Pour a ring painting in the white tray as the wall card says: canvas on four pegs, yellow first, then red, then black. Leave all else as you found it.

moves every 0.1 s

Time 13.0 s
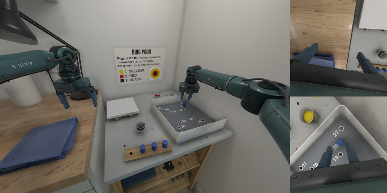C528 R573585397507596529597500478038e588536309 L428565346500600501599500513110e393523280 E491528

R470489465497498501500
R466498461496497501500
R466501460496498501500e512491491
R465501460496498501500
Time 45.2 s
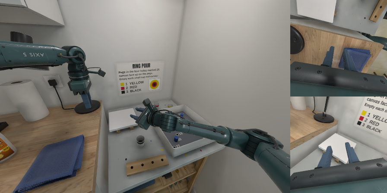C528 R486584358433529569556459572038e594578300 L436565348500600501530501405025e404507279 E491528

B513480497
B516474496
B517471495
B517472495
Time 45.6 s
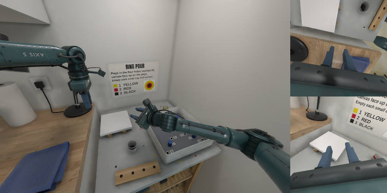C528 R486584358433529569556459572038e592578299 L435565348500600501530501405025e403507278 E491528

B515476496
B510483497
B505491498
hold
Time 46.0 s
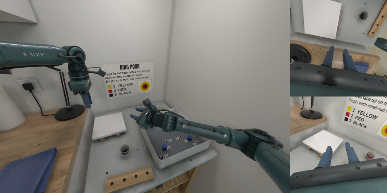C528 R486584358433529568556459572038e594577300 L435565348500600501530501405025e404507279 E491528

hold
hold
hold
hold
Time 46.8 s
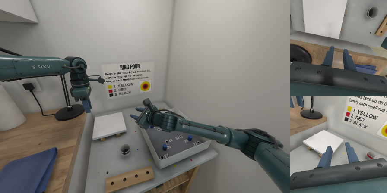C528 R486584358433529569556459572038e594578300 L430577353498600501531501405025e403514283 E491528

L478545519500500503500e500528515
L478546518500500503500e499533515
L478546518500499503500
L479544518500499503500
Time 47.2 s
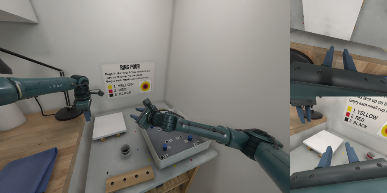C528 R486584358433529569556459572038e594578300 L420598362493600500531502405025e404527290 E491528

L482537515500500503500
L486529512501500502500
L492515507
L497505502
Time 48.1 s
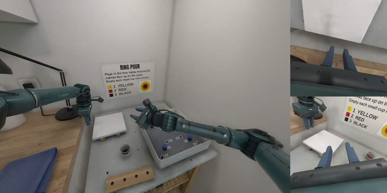C528 R486584358433529569556459572038e594578300 L415608366490600500531503405025e407536294 E491528

R499494510499503502500
R498488519499507504500
R498481528498511507500
R499476536496514510500
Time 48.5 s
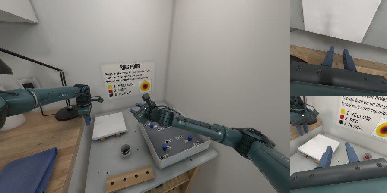C528 R486579366439526574565464567038e589578303 L415608366490600500531503405025e407536294 E491528

R501471543495517513500
R503469546493520516500
R506470547490522518500e459505511
R508475545486524521500e454504510
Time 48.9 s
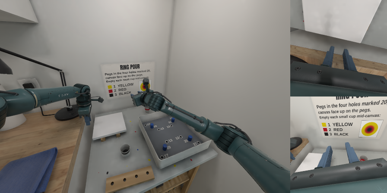C528 R488566385456523587587488547038e575580308 L415608366490600500531503405025e407536294 E491528

R509483542483526523500e450502508
R508494535480526525500e448500506
R504508526476525525500e448499502
R499522516473524523500e448496499
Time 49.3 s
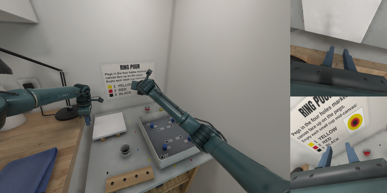C528 R491562401479537590594532509038e553580311 L415608366490600500532503405025e407536294 E491528

R491534504470523522500e447495495
R483543492469522521500e450494492
R477550483469522520500e456494490
R474553479472522520500
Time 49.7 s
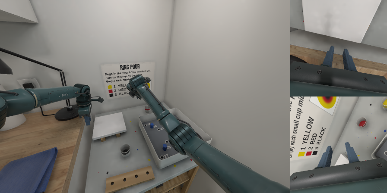C528 R485580400488570571573554459038e532577309 L415608366490600500531503405025e407536294 E491528

R475550478475521519500
R478544477479519516500
R479537477482517513500
R482530480485514509500
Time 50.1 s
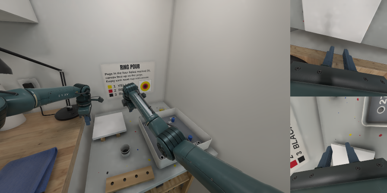C528 R474600391484586549542550424038e522577305 L415607366490600500531503405025e407536294 E491528

R486522483488511506500
R491514488492507504500
R495507494496503502500
R499503498
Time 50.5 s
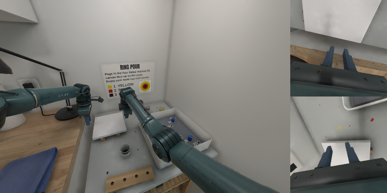C528 R470607386483591539529542414038e518576303 L415607366490600500531503405025e407536294 E491528

hold
hold
R499511502500500500488 L501512501
R498524505e503498502 L501525502
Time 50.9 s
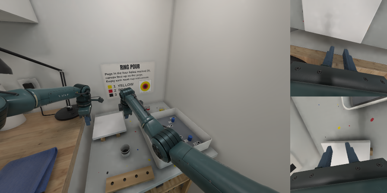C528 R470609387483591539529542414033e518576303 L415609366490600500532503405025e407537294 E491528

R498536505 L500537502
R500539503 L500541502
R498532499 L502535501501500499500
R496518498 L504523502501500497500
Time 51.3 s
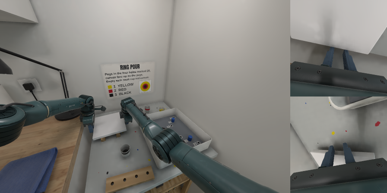C528 R469624388483591539529542414026e518577303 L415625367491600501532503405025e410547296 E491528

R493507497 L507511502502500495500
R490503496 L511505503503500493500
R487500496 L514503504503500493500
R486498495 L516502505502501494500
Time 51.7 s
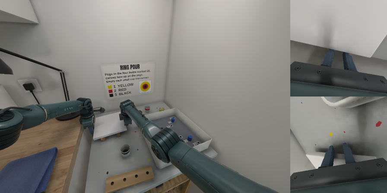C528 R469626388485591539529542414026e517576303 L416628368498600503533504406026e407549296 E491528

R485498494 L517502505501501495500
hold
hold
R488494494 L517498504
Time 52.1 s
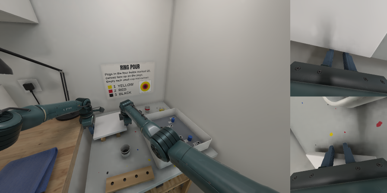C528 R469626388486591540529542414026e517575303 L416628368500600503532503405026e407549295 E491528

R492488495 L519492505
R499476496 L526478505
R506465496e514509504 L533466504
R510460495e518508506 L538460503
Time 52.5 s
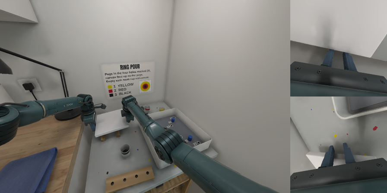C528 R474618388486591539529542414026e522579304 L421620368500600504533503406026e408545295 E491528

R513463494 L541463502
R520472491 L547472499
R526483488499499503500 L554482495
R530492487 L558490493
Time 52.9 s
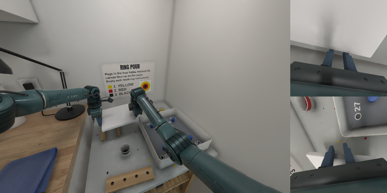C528 R488607386486591539529542414026e532586305 L435609366500600503533503406026e411537296 E491528

R530496486 L558495493
R531498486 L558497492
R531498486 L559497492
R532498486e526517492 L559496491
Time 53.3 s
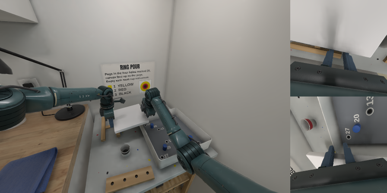C528 R506606381486591539529542414026e544595302 L454609361500600503533503406026e417534298 E491528

R532498486499499503500e526515492 L559496491501501497500e527492507
R531498486e524513491 L558497491
R531499486 L558497491
R531499486 L558497491
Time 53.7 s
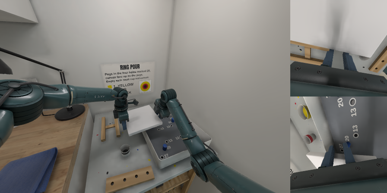C528 R523606377485591539529542414026e557600298 L471609357500600503533503406026e428532300 E491528

R531499486 L558496491
R532500486 L558496490
R532500486 L559496490502500497500
R531500487 L558497490
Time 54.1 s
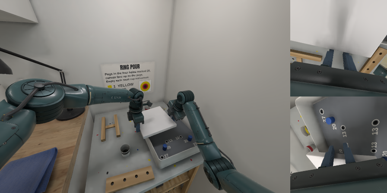C528 R544606372485591540529542414026e568604293 L492609352499600503533503406026e440532301 E491528

R532500486499499503500 L558497490
R531501486e524504488 L557497490
R530503487e532500486 L556499491
R521514489e526503483 L546511493
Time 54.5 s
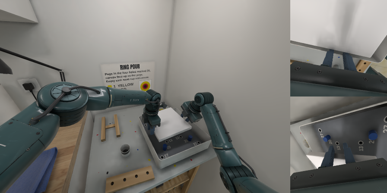C528 R563606367485591540530543414026e581604287 L511609347500600504533503406026e455535300 E491528

R509526492 L534523495
R497531494 L523527497
R491527495 L516523499
R487519496 L513515500
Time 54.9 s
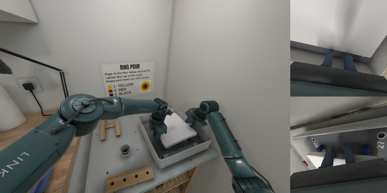C528 R569617365485591540530542414026e585608280 L517620346500600503533503406026e461542300 E491528

R486512496 L512508500
R486506496 L512504500
hold
hold
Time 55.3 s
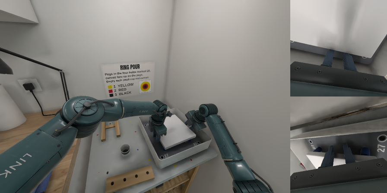C528 R569620366485590540530543415026e585609279 L517622346500600504533504406025e461543300 E491528

hold
R485502498 L512501501
R484503499 L511499502
R483503500 L510498503
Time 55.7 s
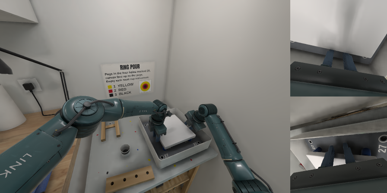C528 R568621366485591540530542414026e585609279 L517622346500600504533504406025e461543300 E491528

R483504500 L509499503
R484505498 L510500502
R486505497 L511501501
R486504497
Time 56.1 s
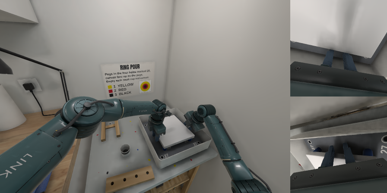C528 R568622367485591540530542415026e584609279 L516622347500600504533504406025e461544300 E491528

hold
hold
hold
R490501499 L508501499
R495500500 L503500497
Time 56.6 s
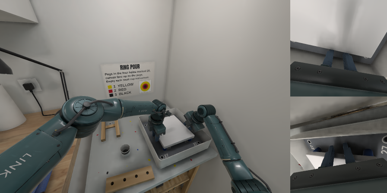C528 R568622367484591539530542415026e584609279 L516622347500600504533504406026e461543300 E491528

R501497502 L497498495
R507491504 L492492495
R507473502500500500500 L489474498
R499458498500498500500 L488460499500500500538
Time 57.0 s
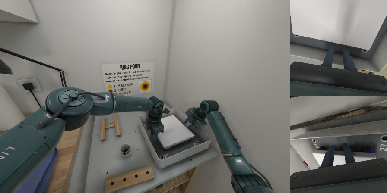C528 R569615367482590539530542415026e585607282 L513614345502600505533504406026e455538300 E491528

R485461488502493499500e508489508 L476464497499500499500
R472474477503487499500e519492496 L461476495499500498500
R465486471504484499500e526492489 L452486495499500498500
R463491470504483500500e527490489 L451490495499500498500
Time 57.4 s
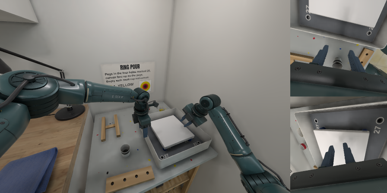C528 R557604358477589539547546424026e592602282 L496604344505600504533502406061e438527300 E491528

R462494468504483500500e520492491 L451491495499500498500
R461494468504483500500e507499494 L450492494499500498500
R460494468504482501500e504499497 L449492494499500498500
R462493469503482501500e505496500 L451492494499500498500
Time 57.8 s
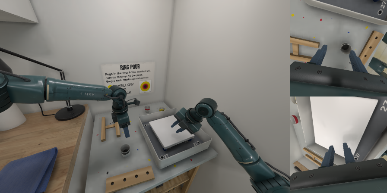C528 R540602344467587537565549442026e597601279 L474601342509600503533500406063e418523294 E491528

R462493468503483501500e500499502 L451491495499500498500
R460493467504483501500 L450491495499501498500
R460493467504482502500 L450491495499501498500
R462493468504482502500 L452491494499500498500
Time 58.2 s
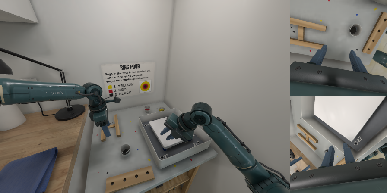C528 R522599330457584532577553464026e595601281 L452597340512599502532498405063e400523286 E491528

R462493468503483502500 L459493495
R461493468503483502500 L469495496499500499500
R462493468503483502500e488497514 L483497498
R463493468503483503500e488495515
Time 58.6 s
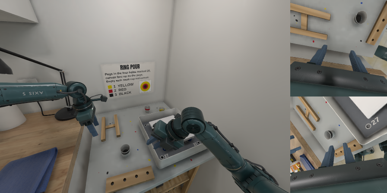C528 R505596316448582524582556487026e588602286 L441595339514599501532496405063e391523279 E491528

R469494472503485503500
R476496479502489502500
R486498488501494501500
hold
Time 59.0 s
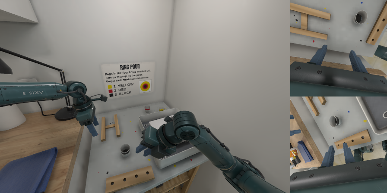C528 R496595308443580519581558500026e582602290 L441594339513599501532496405063e391523279 E491528

hold
hold
hold
B500500495
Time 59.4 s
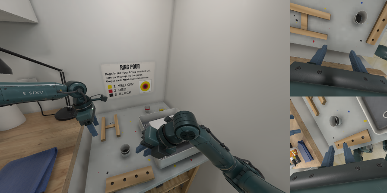C528 R496595308443580519581558500026e582602290 L441594339513599501532496405063e391523279 E491528

B501499485
B503498474
B504498463
B505497454
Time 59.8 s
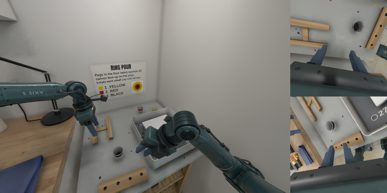C528 R496595308443580519581558500026e581602291 L441594339513599501532496405063e390523277 E491528

B505497446
B506496438
B506495432
B507495427
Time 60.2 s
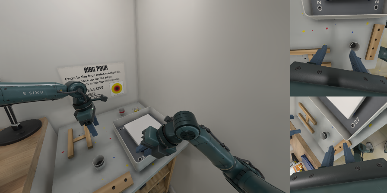C528 R496595308443580519581558500026e580602291 L441594339513599501532496405063e389523275 E491528

B507495425
B507495422
B507495421
B508495422
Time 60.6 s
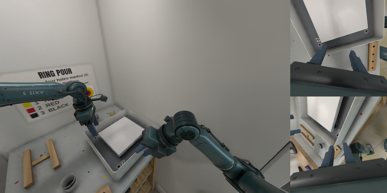C528 R496595308443580519581558500026e580602291 L441594339513599501532496405063e389523275 E491528

B508495424
B507495428
B506495434
B505496442
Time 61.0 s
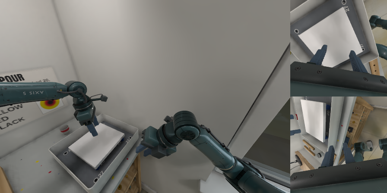C528 R496595308443580519581558500026e580602291 L441594339513599501532496405063e389523276 E491528

B505497449
B504497458
B503498467
B502499477
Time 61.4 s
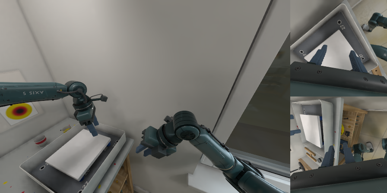C528 R496595308443580519581558500026e581602290 L441594339513599501532496405063e390523278 E491528

B501499488
hold
hold
hold
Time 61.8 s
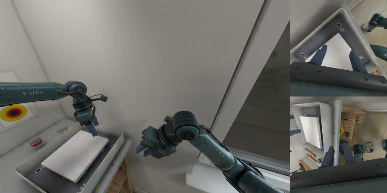C528 R496595308443580519581558500026e582602289 L441594339513599501532496405063e391523279 E491528

hold
hold
E502501
E517504
E545512
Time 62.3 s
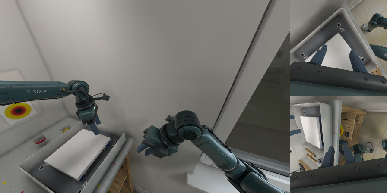C528 R498595309443580520581558499026e583602288 L443594340513599501530496405063e392523281 E492528

E579521
E609529
E629534
E635535
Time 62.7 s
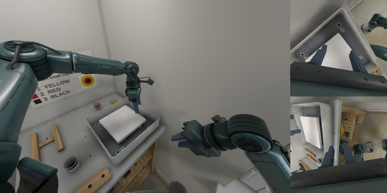C535 R536592300459580544571558461026e601599242 L502591353512599494483496402063e429520324 E520535

E628533
E607528
E573519
hold
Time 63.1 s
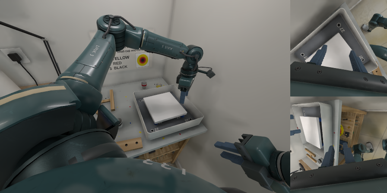C542 R563589277482580557548558434026e598597197 L555589340509599490442496419063e477518345 E545542

hold
hold
hold
hold
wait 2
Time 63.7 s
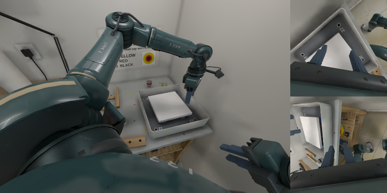C542 R564589275484580558546558433026e596596194 L558589338508599489439496420063e481518346 E547542

L496501510498497497500
L491502522496494494500
L485503533495491491500
L484503539494489488500
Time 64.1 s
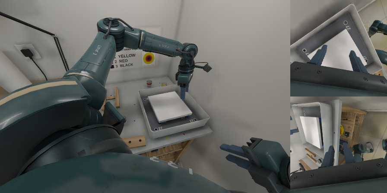C542 R564589275484580558546558433026e596596194 L554590349520597485448497415063e472521349 E547542

L483503541494489487500
L483503542495489488500
L483502543495488487500
L483502543496488487500
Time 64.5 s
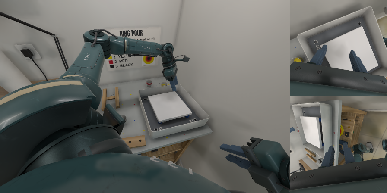C542 R564589275484580558546558433026e596597194 L547591368541589482463498407063e457529351 E547542

L482502543496488487500
L483502543497489487500
L483502543498489486500
L483502544498488486500
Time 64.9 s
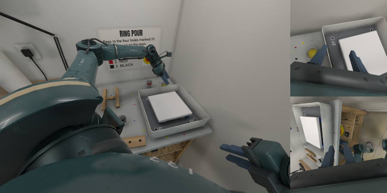C542 R564589275484580558546558433026e596597194 L540592387561578486479499402063e448537350 E547542

L483502544499488487500
L484503544499489487500
L489511540500490487500
L495520533500491489500
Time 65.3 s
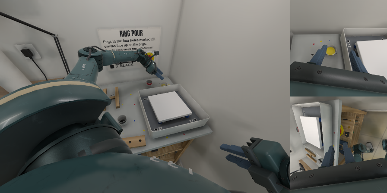C542 R564589275484580558546558433026e597596194 L534595405576564496495500400063e446543350 E547542

L503527520500494494500
L509526506
L507517500
hold
